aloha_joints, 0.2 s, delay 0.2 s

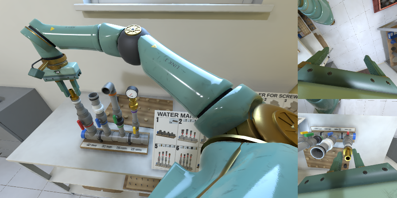R joints 110 10 -108 48 -104 109 -142, 599 -118 351, -1 0 -100, 60 80 -1, 32. L joints 125 10 63 92 7 136 15, 213 580 529, 0 0 -100, 0 100 0, 110. Torso joints 395. Base. Head -46 40. Camera 107 -61 641, 53 -55 -64, -72 -70 0
[2.184, 0.177, 1.106, 1.609, 0.119, 2.365, 0.259, 1.00, 1.924, 0.166, -1.879, 0.841, -1.809, 1.908, -2.484, 0.29, 0.395, 0.000, 0.000, 0.000, -0.800, 0.698]

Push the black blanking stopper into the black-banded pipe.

[2.184, 0.178, 1.106, 1.610, 0.119, 2.364, 0.258, 1.00, 1.949, 0.149, -1.891, 0.809, -1.804, 1.947, -2.519, 0.29, 0.395, 0.000, 0.000, 0.000, -0.800, 0.698]
